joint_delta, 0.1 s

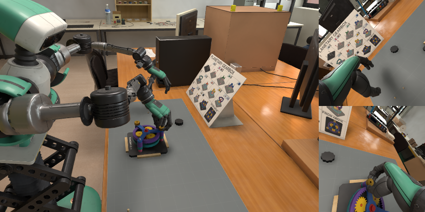R joints 111 14 -104 94 62 -91 114, 557 1 827, 0 1 -100, 85 -53 0, 16, tips 13 31 124, 24 62 125, 5 62 124, -10 43 56, -22 42 51. L joints 115 70 -104 102 81 -50 20, 595 297 861, 0 0 -100, -96 28 0, 67, tips 15 -6 124, 24 -88 125, 6 -87 125, -10 -40 66, -21 -39 60. Torso joints 156. Base. Camera 401 -785 1377, 16 86 -49, 98 -17 2

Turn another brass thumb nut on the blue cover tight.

R464395530327581347695485t505524491i498489496m500491496r500500500l500500500 L499498500498501501499499t500500500i500500500m500500500r500500500l500500500 B500500500
